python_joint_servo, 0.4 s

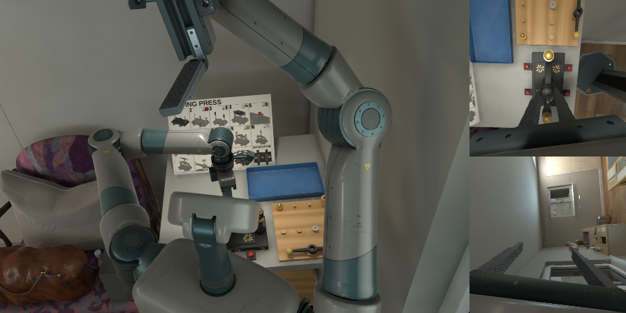R joints 144 -9 -47 63 51 86 53, -2 -6 1904, -93 -35 9, 1 -25 -97, 128. L joints 89 55 -89 123 -90 91 -160, 504 277 1039, 0 0 -100, -74 -67 0, 31. Torso joints 783. Base. Camera -316 -307 2119, 63 41 -66, 49 -87 -7
right.servo_j([2.506, -0.149, -0.823, 1.106, 0.888, 1.508, 0.926])
right.gripper.move(0.128)
left.servo_j([1.556, 0.966, -1.548, 2.141, -1.574, 1.584, -2.798])
left.gripper.move(0.031)
torso.move(0.783)
base.move(0.000, 0.000, 0.000)

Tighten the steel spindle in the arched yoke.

left.servo_j([1.554, 0.966, -1.543, 2.142, -1.572, 1.586, -2.591])
left.gripper.move(0.046)
